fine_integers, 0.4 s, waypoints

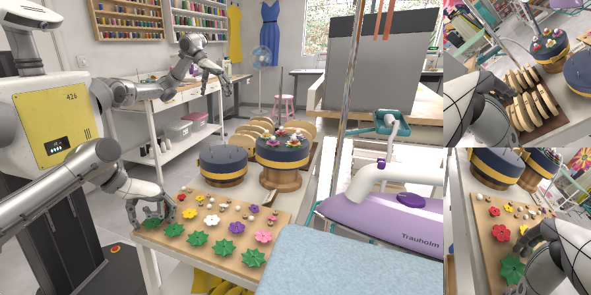R 444 -59 31, -1 0 -100, 77 64 -1, 63, tips 12 11 134, 26 90 135, 6 91 135, -11 43 71. L 402 501 270, 0 0 -100, -100 0 0, 104, tips 9 10 133, 25 -112 135, 6 -113 135, -11 -113 131. Base. Camera 831 -468 452, -36 85 -38, 93 37 -5
44437,-5912,3149,-13336,-28393,105,6294,1217,1141,13393,2567,9032,13545,641,9078,13533,-1080,4341,7103,40222,50149,26996,22194,-22201,-6,10370,877,994,13308,2490,-11245,13485,648,-11258,13531,-1136,-11318,13131,0,0,0

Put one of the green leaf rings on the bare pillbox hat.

44413,-5950,3110,-13345,-28404,97,5305,1317,1641,13393,2567,8532,13545,641,8578,13533,-1082,4341,7094,40241,50176,26974,22203,-22208,-3,10370,877,992,13309,2491,-11246,13485,648,-11257,13531,-1139,-11318,13131,-9,1,-1
